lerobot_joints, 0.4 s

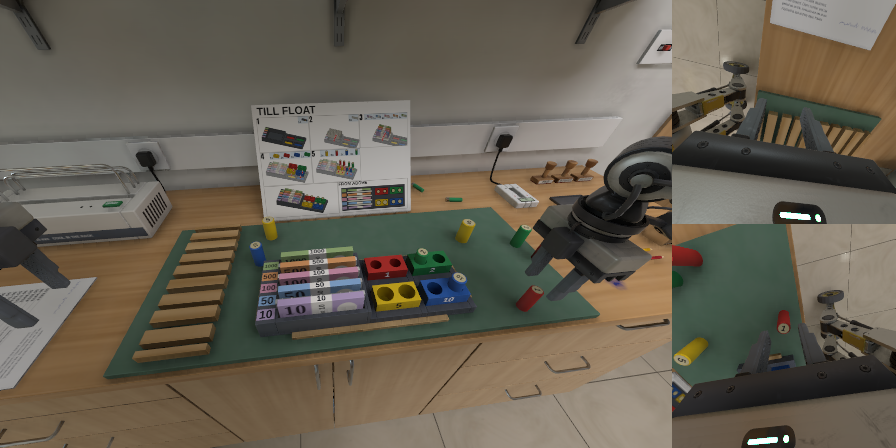R joints 102 91 -102 121 -90 90 -59, 324 -394 96, 0 0 -100, -100 1 0, 39. L joints 128 79 -122 117 98 -92 -55, 358 360 146, 0 0 -100, 100 -1 0, 48. Torso joints 431. Base. Camera 124 -11 434, 76 -10 -65, -13 -99 0
{"right_j1.pos": 102.0, "right_j2.pos": 91.4, "right_j3.pos": -101.9, "right_j4.pos": 121.1, "right_j5.pos": -90.3, "right_j6.pos": 89.9, "right_j7.pos": -59.4, "right_grip.pos": 36, "left_j1.pos": 128.3, "left_j2.pos": 79.4, "left_j3.pos": -122.0, "left_j4.pos": 116.8, "left_j5.pos": 98.5, "left_j6.pos": -92.0, "left_j7.pos": -54.9, "left_grip.pos": 44, "t1.pos": 431.2, "forward.pos": 0.0, "left.pos": 0.0, "turn_left.pos": 0.0}

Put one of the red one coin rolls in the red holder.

{"right_j1.pos": 100.4, "right_j2.pos": 91.1, "right_j3.pos": -103.0, "right_j4.pos": 120.9, "right_j5.pos": -91.6, "right_j6.pos": 87.8, "right_j7.pos": -59.3, "right_grip.pos": 36, "left_j1.pos": 128.3, "left_j2.pos": 79.4, "left_j3.pos": -122.1, "left_j4.pos": 116.8, "left_j5.pos": 98.5, "left_j6.pos": -92.0, "left_j7.pos": -54.8, "left_grip.pos": 44, "t1.pos": 431.2, "forward.pos": -0.1, "left.pos": 0.0, "turn_left.pos": 0.0}
